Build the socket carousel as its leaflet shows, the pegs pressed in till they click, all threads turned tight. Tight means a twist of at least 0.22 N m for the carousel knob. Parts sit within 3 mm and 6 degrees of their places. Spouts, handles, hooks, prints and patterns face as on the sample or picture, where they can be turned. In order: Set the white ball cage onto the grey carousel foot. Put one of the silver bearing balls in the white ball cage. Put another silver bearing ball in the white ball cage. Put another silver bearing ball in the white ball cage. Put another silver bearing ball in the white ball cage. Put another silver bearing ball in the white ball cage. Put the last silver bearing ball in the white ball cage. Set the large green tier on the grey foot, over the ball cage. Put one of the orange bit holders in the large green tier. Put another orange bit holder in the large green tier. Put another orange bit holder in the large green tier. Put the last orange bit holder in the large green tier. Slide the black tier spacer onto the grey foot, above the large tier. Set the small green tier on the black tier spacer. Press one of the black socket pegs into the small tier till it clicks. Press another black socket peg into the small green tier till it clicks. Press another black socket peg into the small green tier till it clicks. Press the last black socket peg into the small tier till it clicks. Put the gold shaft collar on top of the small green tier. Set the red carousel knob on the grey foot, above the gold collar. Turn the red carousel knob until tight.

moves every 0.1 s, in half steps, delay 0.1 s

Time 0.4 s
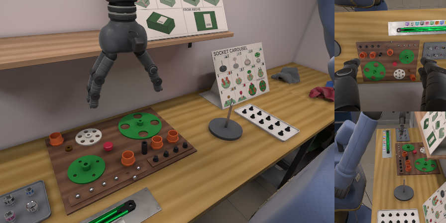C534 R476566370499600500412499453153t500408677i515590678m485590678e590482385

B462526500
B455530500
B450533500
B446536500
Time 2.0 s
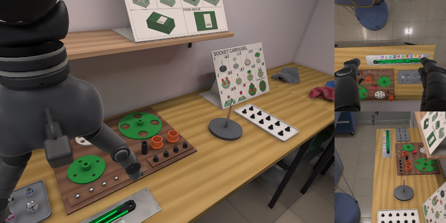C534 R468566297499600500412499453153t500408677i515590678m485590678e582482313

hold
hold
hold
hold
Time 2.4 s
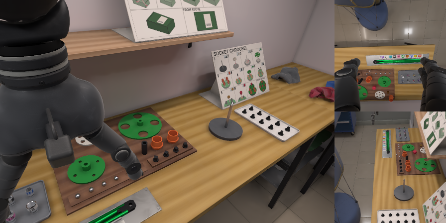C534 R468566297499600500412499453153t500408677i515590678m485590678e583482313

hold
hold
hold
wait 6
R493492521t500506500i500494500m500494500
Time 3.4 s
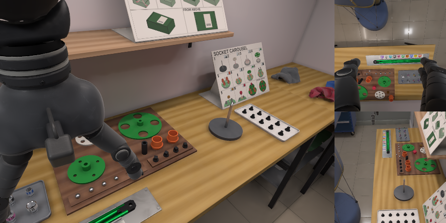C534 R468566297499600500412499453153t500408677i515590678m485590678e583482313

R485492547t500512500i500488500m500488500
R476508568502500502500t500511500i500489500m500489500
R472530581507502505500t500510499i500490499m500490499
R470542587509502509500t500507499i500490499m500490499e488520540
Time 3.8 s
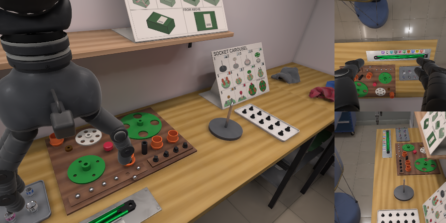C534 R463568310498600502411499454134t500421677i515577678m485577678e580485315

R470546587512504510500t500506500i500489500m500489500e492520544
R472548583514504510500t500506500i500488500m500488500
R472548583514502512500t500507500i500488500m500488500
R470550585514502512500t500508500i500488500m500488500
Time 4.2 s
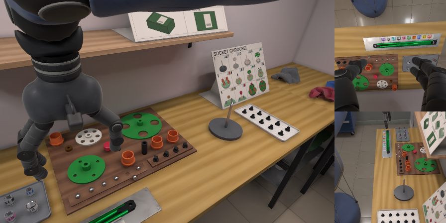C534 R457578329492599510411497455111t500429677i515563678m485563678e578489324

R470550585514504514500t500508500i500488500m500488500e492524544
R470550583516504514500t500508500i500488500m500488500
R472548585516504514500t500509500i500488496m500488496
R472550585516504514500t500509500i500488490m500488490
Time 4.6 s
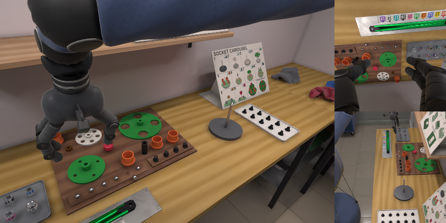C534 R450589348484597520410494457087t500439677i515548677m485548677e576494333

R470550585516504514500t500510500i500487484m500487484e487530536
R470550583516504514500t500509500i500488486m500488486e484528531
R470550583516504514500t500511494i500489492m500489492
R470550583516504512500t500512488i500497497m500497497
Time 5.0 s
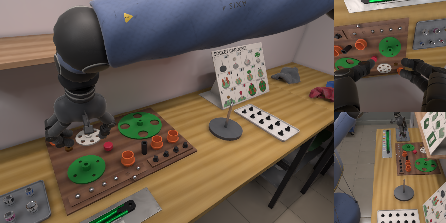C534 R444600367477592530409491459058t500451676i515532661m485532661e573500340

R470550585516504512500t500512485i500496499m500496499e478538531
R470550583516504512500t500512487e478536530
R470550583516504512500t500510493e476540532
R470550583516502512500t500503501i500498499m500498499e474544532
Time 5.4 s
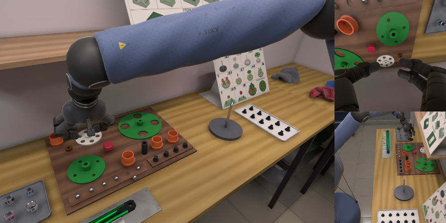C534 R437611386472587540409488461039t500467659i515529660m485529660e568508346

R470550585514502512500t500504502i500492497m500492497e477560548
R470552583512502510500t500499499i500500501m500500501e479574560
R471554579509502507500t500503497i500501501m500501501e475570550
R477552564t500501498e475558534
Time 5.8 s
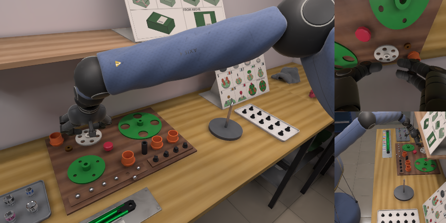C534 R431623404468582547409486462035t500469659i515526660m485526660e564521356

R482544545i500502500m500502500e479546523
R491524522503500504500
R497506507
hold
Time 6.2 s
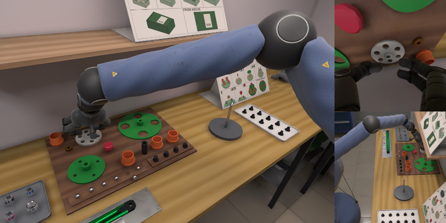C534 R429629410467581548409485462036t500470659i515528660m485528660e561526359

hold
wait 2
R499496496
hold
hold
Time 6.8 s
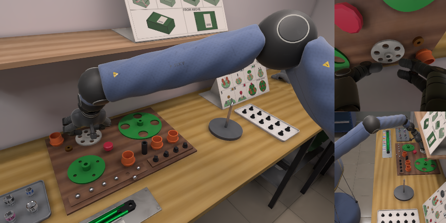C534 R428629410466581548409485462036t500470659i515528660m485528660e561526359

hold
R499516506t500506500i500495500m500495500e495528519
R498532514e493548535
R498536514i500495500m500495500e493544531
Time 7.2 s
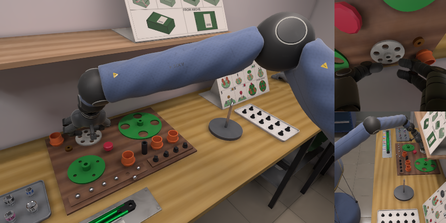C534 R428633412467581548409485462028t500474659i515525660m485525660e561530362

R499522506t500503500i500495500m500495500e492526515
R500510498i500495500m500495500e493516507
R500504498t500502500i500495500m500495500
Rt500503500i500495500m500495500
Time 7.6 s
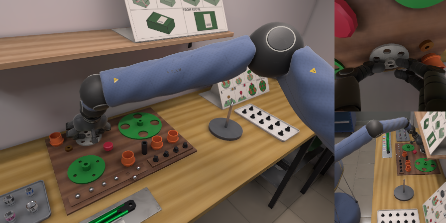C534 R428636413467581548409485462020t500477659i515519660m485519660e561533364

Rt500504500i500495500m500495500
Rt500499500i500499500m500495500
Ri500500499m500495500
Rm500495500
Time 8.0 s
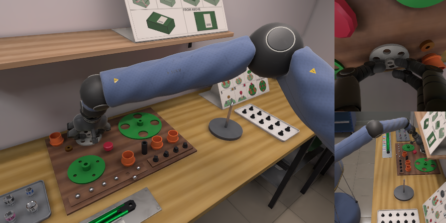C534 R428636413467581548409485462016t500478659i515518661m485514660e561533364

Rm500495500
Rm500495500
Rt500503499i500499500m500500499
Rt500506498i500497499m500499499
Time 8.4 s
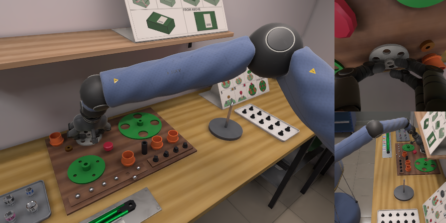C534 R428636413467581548409485462014t500478659i515518660m485509660e561533364

Rt500507500i500495500m500498500
Rt500503499i500498499m500499500
Rt500504497i500496497m500497499
Rt500506496i500493496m500496498
Rm500497498
Rt500507497i500492497m500497499
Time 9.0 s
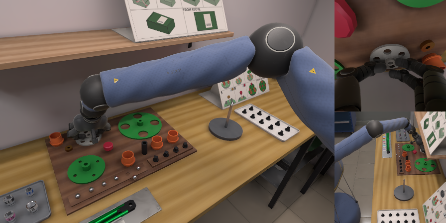C534 R428637413467581548409485462011t500480659i515520660m485506658e561533364

hold
R500496498
R500490498i500491496m500499500
R504482497
R520470501
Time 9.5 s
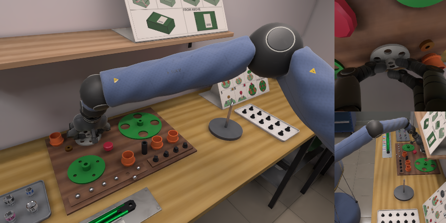C534 R428636413466581548409485462009t500481659i515520661m485503658e561533364

R541462506
R567458514e558464520
R587460517e577458527
R600462518e588460532
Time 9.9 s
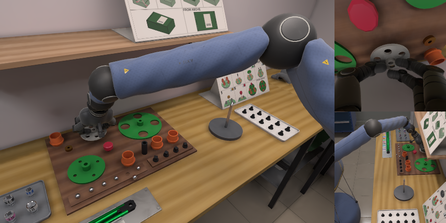C534 R438629415466581549409485462009t500481659i515520661m485503658e574524368

R602464519e592466533
R602468519e591468529
R600470518e591472525
R600468518e592474523
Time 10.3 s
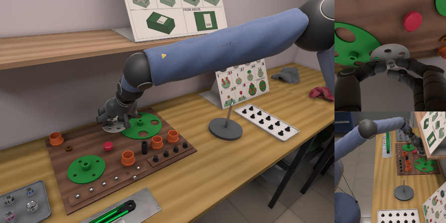C534 R460622419466580549409485461009t500481659i515520661m485503658e595516373

R602468517e594478520
R600468520e593480517
R598472518e593484515
R598470518e595486512
